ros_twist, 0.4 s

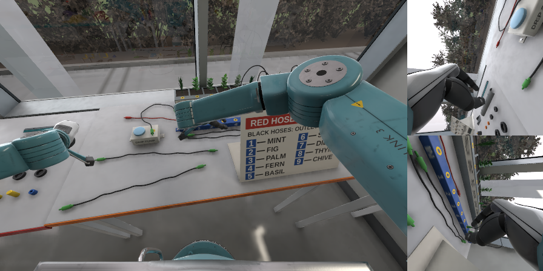R 556 -82 143, 5 -70 -71, 100 1 5, 10, tips 15 29 125, 16 64 126, 6 43 74. L 448 462 158, 9 62 -78, -97 -11 -20, 11, tips 15 -29 124, 15 -65 126, 6 -44 74. Base. Head 0 50. Camera 148 0 553, 64 0 -77, 0 -100 0

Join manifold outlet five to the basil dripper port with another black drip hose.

right_twist: {linear: {x: -0.076, y: 0.102, z: -0.156}, angular: {x: -0.02, y: -0.03, z: -0.01}}
right_gripper: {position: 0.010}
right_thumb: {thumb_x: 0.000, thumb_y: 0.000, thumb_z: 0.000}
right_index: {index_x: 0.000, index_y: 0.000, index_z: 0.000}
right_middle: {middle_x: 0.000, middle_y: 0.000, middle_z: 0.000}
left_twist: {linear: {x: 0.053, y: -0.059, z: -0.187}, angular: {x: 0.21, y: 0.27, z: 0.12}}
left_gripper: {position: 0.011}
left_thumb: {thumb_x: 0.000, thumb_y: 0.000, thumb_z: 0.000}
left_index: {index_x: 0.000, index_y: 0.000, index_z: 0.000}
left_middle: {middle_x: 0.000, middle_y: 0.000, middle_z: 0.000}
cmd_vel: {linear: {x: 0.000, y: 0.000}, angular: {z: 0.000}}
head: {pan: 0.00, tilt: 0.00}
